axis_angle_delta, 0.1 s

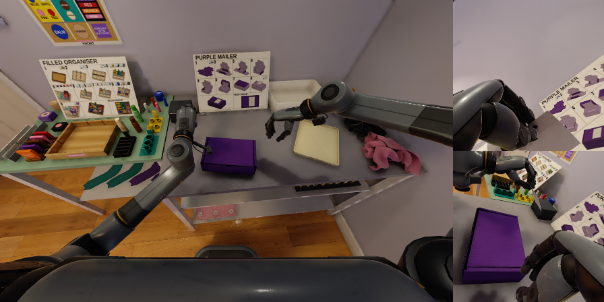R 523 -187 160, -14 11 -98, 59 80 1, 18, tips 17 30 123, 25 64 125, 6 64 124, -14 64 121. L 619 132 188, 85 2 -53, -53 -1 -85, 0, tips 16 -42 123, 24 -55 124, 6 -54 125, -13 -49 120. Base. Head 0 53. Camera 125 0 590, 61 0 -80, 0 -100 0

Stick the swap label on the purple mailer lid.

right position: 0.0 0.0 0.0; gripper: 1.8; thumb: 0.0 0.0 0.0; index: 0.0 0.0 0.0; ring: 0.0 0.0 0.0
left position: -3.0 -3.9 -0.1; rotation: 0.02 0.48 -0.88 2.0; thumb: 0.2 -1.4 -0.5; index: -0.1 0.7 -0.2; middle: 0.0 0.6 -0.3; ring: 0.0 0.0 0.1
base: 0.0 0.0 0.0
